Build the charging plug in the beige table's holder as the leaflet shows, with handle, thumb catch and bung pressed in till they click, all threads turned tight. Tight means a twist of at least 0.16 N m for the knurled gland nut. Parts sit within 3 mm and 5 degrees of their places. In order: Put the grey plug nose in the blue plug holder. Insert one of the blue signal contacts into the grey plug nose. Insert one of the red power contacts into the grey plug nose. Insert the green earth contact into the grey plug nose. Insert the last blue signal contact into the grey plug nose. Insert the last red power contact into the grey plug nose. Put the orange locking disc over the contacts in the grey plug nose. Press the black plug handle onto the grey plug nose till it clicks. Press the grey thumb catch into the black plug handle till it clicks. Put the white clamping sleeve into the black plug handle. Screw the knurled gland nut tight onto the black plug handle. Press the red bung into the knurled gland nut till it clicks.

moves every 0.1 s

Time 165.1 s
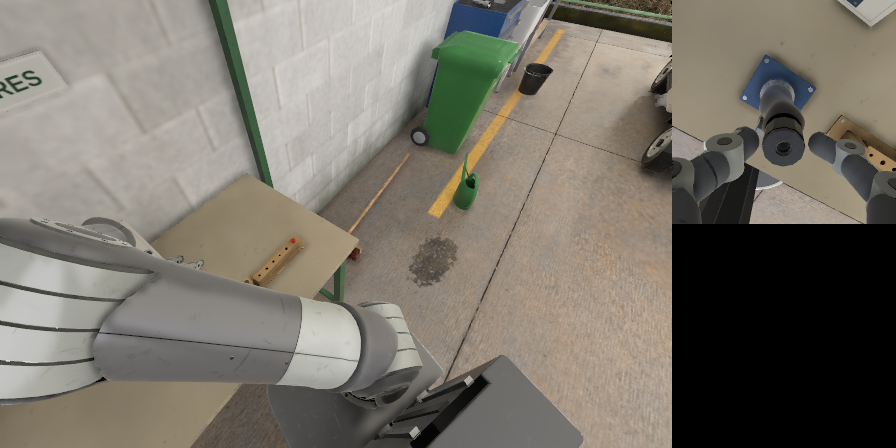C553 R392679320500600500501500600042t500466676i530622659m500532678r470619662e450548269

R500500499499449500500r500505495
R500500500500448500500r500504496
R500499500500448500500
R500500500500448500500r500505496
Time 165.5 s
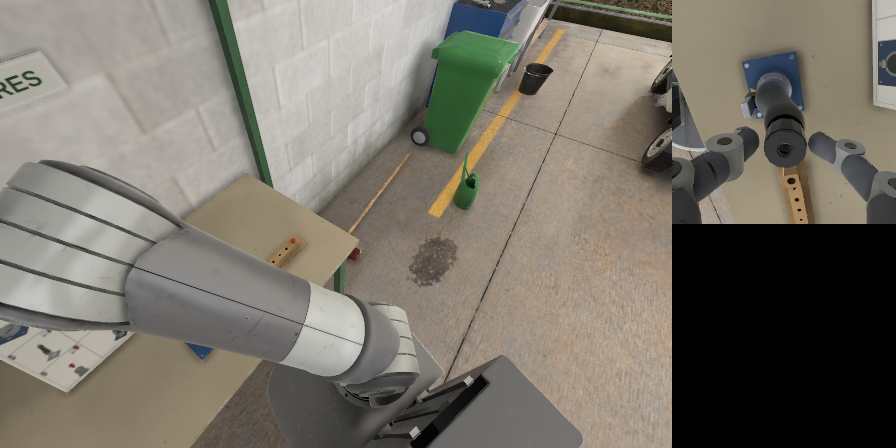C553 R392679320500600500428500570042t500466676i530623659m500532678r470620661e454544279

R500500500500448500500e506496515
R501500500500449500500
R501500499500449500500r500501499
R501499500500448500500
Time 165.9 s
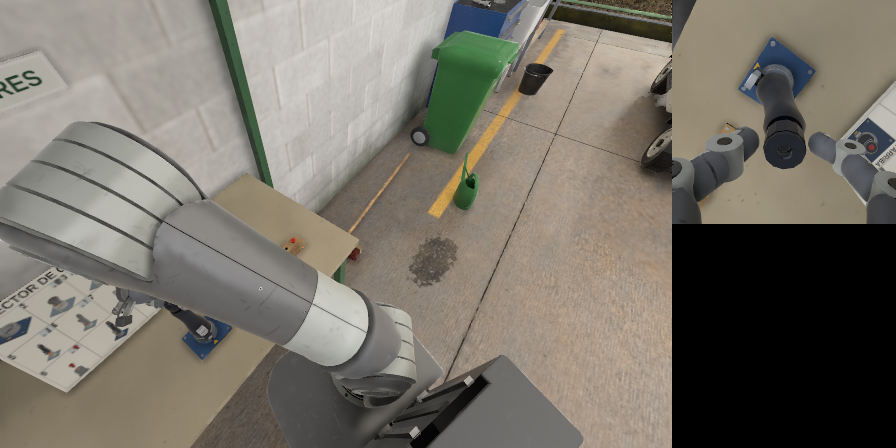C553 R392679319500600500400500496042t500466676i530623659m500532678r470625657e457542286

R501500500500448500500
R500500500500449500500e504499514
R500500500500449499500
R500500500500448499500
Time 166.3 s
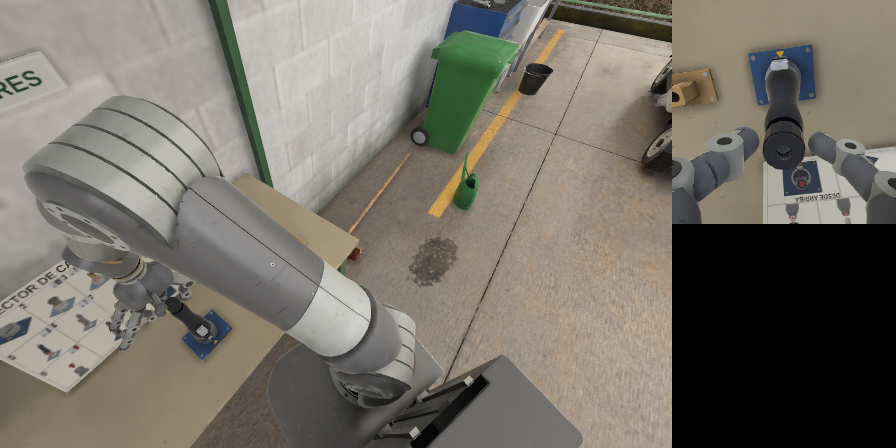C553 R392679319500600500434501425042t500466676i530623659m500532678r470625657e459542293

R500500501499448500500
R501499501499448500500
R501499500500457500500
R500500500500478500500e501500503
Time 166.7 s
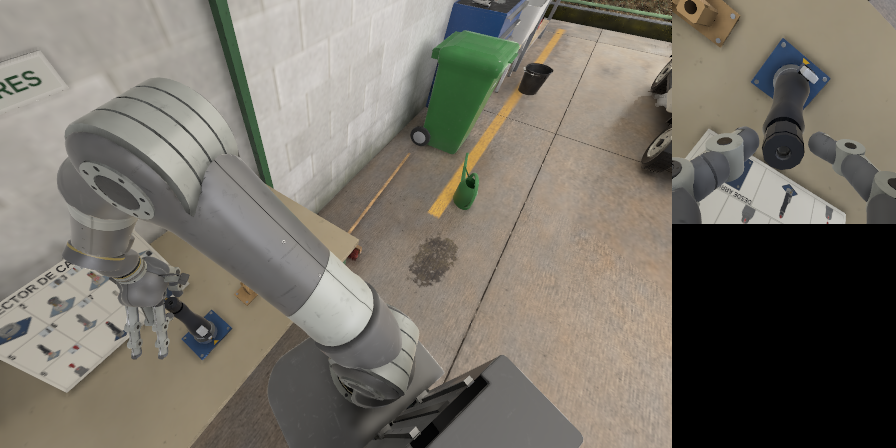C553 R392679319500600500504500400042t500466676i530623659m500532678r470625657e461542300

hold
R500500499500500500500
hold
R501500501500500500500t500505500i500502498m500496500
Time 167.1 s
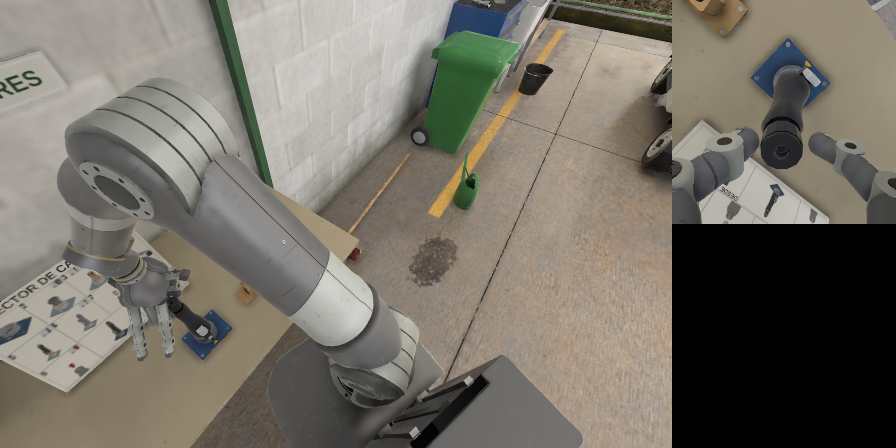C553 R392679319500600500510500400042t500466676i530623659m500532678r470625657e461542300

R500500501500497500500
R500500500500496500500t500505500m500496500
Rt500502500i500502498
R500500500500504500500t500510497i500499500m500485495r500497503
